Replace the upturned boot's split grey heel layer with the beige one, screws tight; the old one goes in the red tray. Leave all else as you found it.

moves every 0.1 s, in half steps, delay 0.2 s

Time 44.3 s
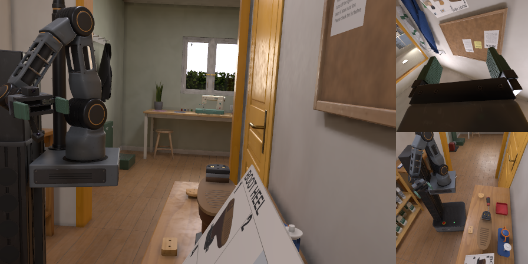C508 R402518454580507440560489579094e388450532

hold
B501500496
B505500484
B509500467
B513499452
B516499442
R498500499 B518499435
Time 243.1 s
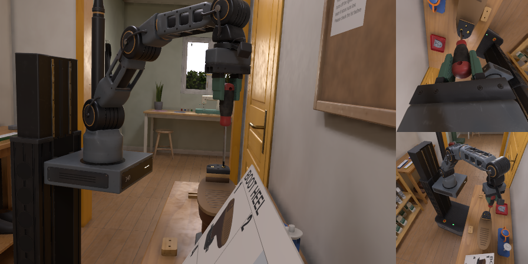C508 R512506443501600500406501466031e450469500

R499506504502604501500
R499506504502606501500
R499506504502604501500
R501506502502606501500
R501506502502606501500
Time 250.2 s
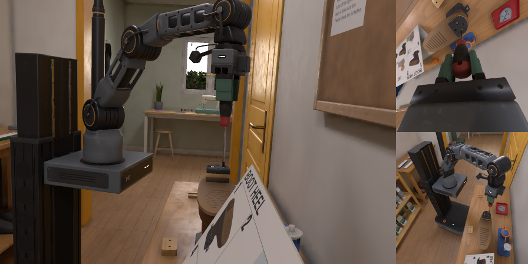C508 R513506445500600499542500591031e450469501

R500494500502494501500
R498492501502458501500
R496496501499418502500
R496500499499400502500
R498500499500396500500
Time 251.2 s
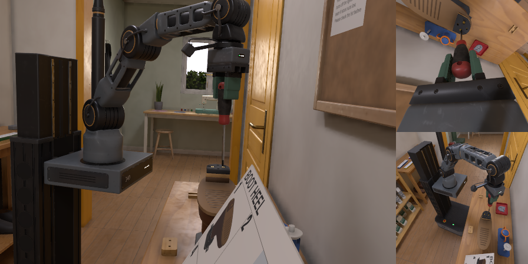C508 R512505444500600500437500577031e450469500

R501500498500396500500
R501500496500394500500
R501500496500396500500
R503500497499396502500
R502498499498398501500
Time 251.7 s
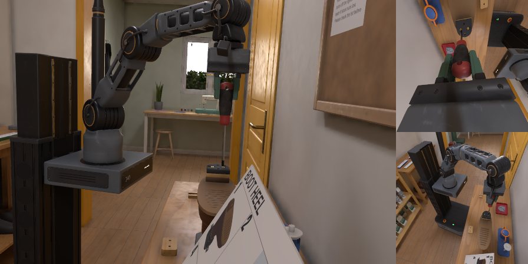C508 R512505443500600500401500488031e450469499

R502498499498396499500
R502498499500396500500
R504500499499396502500
R504500501499396502500
R503500503500398500500
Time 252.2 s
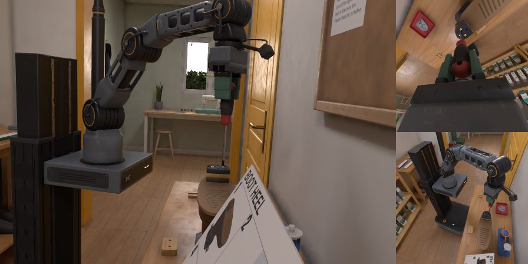C508 R513505443500600500456500410031e451470499

R504500501500396500500
R504500501499396502500
R501500502499396502500
R501498504500398500500
R501500504500404500500
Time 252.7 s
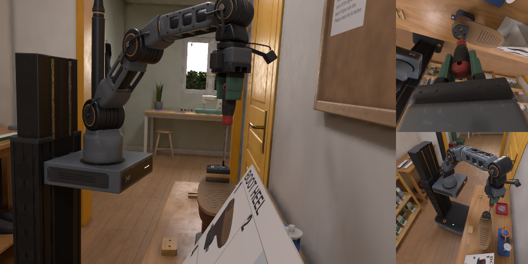C508 R514505443500600500552500415031e452471498

R501506502500442500500
R500512500500488500500
R498508499500542500500
R499506498500586500500
R499506496502604501500
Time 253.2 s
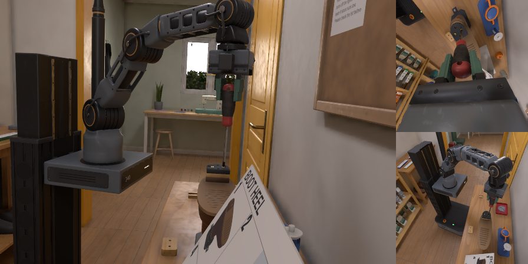C508 R514506444500600500593500462031e452470499

R497506495502606501500
R497506497500610500500
R497506497500608500500
R497506497502608501500
R497506497502608501500
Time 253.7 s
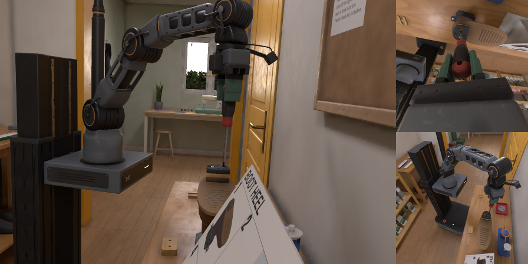C508 R514506443501600500526499403031e451470499

R496506499502608501500
R496506501500608500500
R496506501502610501500
R496506501502610501500
R498506501502606501500
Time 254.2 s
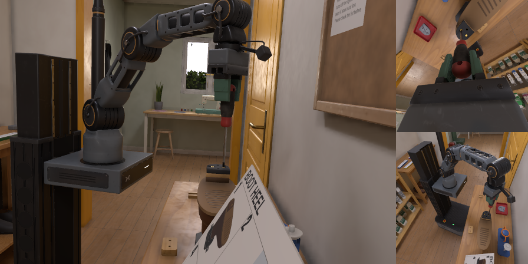C508 R513506443501600500431500427031e451469499

R497506503502600501500
R498506501501562502500
R499506502501524502500
hold
hold
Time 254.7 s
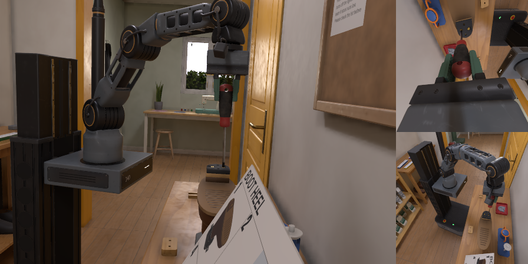C508 R512506443501600500400501506031e450469500

R498506501502536501500
R498506501502570501500
R499506502502582501500
R501506502501582502500
R501506502502584501500
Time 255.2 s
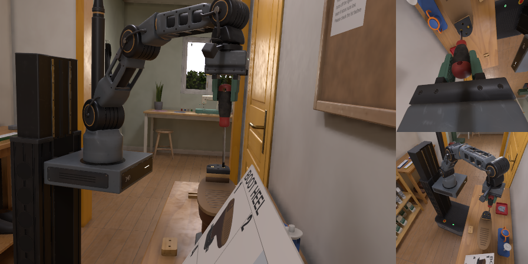C508 R512506444501600499406501534031e449468500

R499506502502584501500
R501504502502584501500
R501504502502576501500
R499504502502548501500
R499504502502518501500
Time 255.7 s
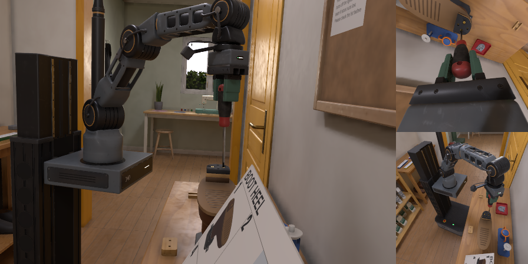C508 R512506444501600499457501590031e450468501

hold
hold
R500504500502524501500
R500504500502542501500
R500504500502530501500
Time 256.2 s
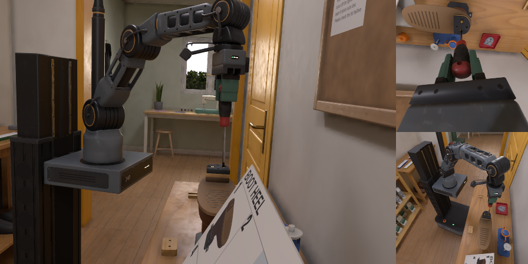C508 R512506445501600499477501597031e450468501

hold
hold
R501504502502524501500
R501504502502542501500
R502504501502530501500
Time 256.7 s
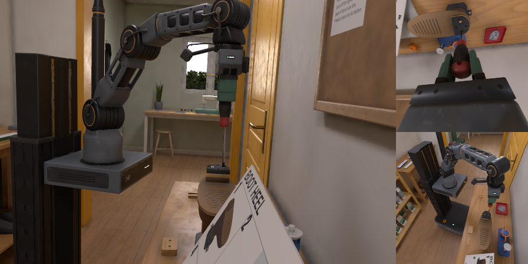C508 R512506445501600500496500600031e450468501

R500504500502512501500
hold
hold
R502504501502522501500
R502504501502542501500
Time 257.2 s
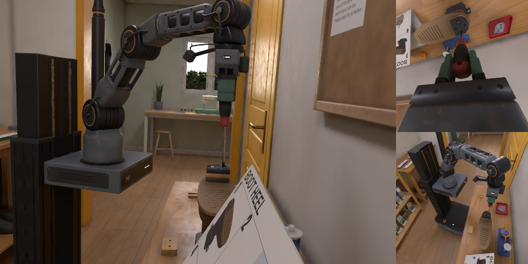C508 R513506445501600500517500599031e450468501

R502504501502530501500
hold
hold
R499498502500502500500
R499492502500496500500
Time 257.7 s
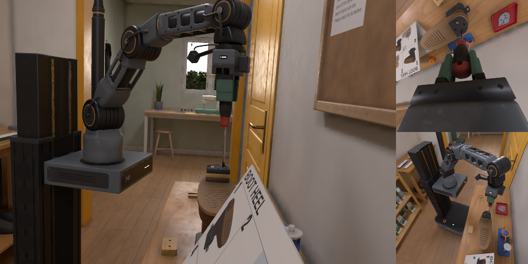C508 R513506445500600500535500594031e450469500

R498490501502458501500
R496492501500418500500
R497500497499402502500
R497500497499398502500
R497500497500400500500
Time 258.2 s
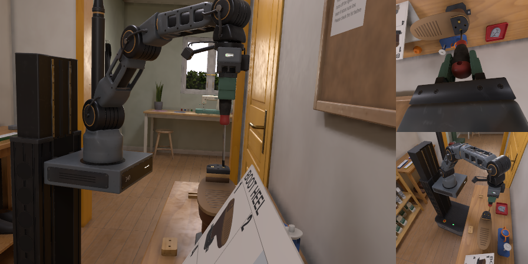C508 R512505445500600500494500600031e450468500

R497498497500398500500
R499500498499398502500
R501500498499398502500
R501500496500398500500
R499500496500398500500
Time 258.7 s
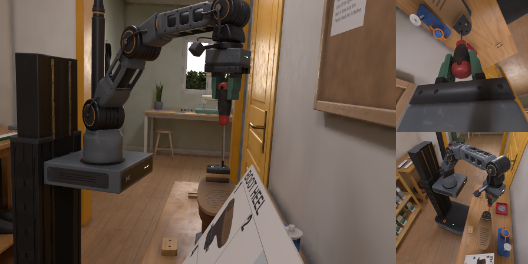C508 R512505444500600500414500551031e450469500

R501500496500398500500
R501498498499398502500
R502500499499398502500
R502500499500398500500
R502498499500398500500
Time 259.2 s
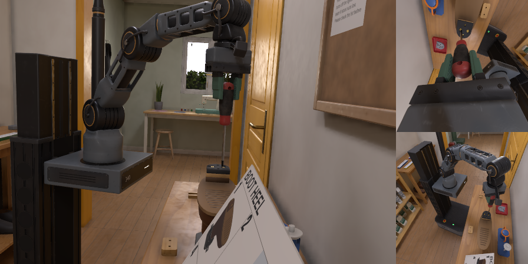C508 R512505443500600500410500456031e451470499

R502498499498396499500
R504500499498398499500
R504500501499398502500
R504500501499398502500
R504500501499398502500
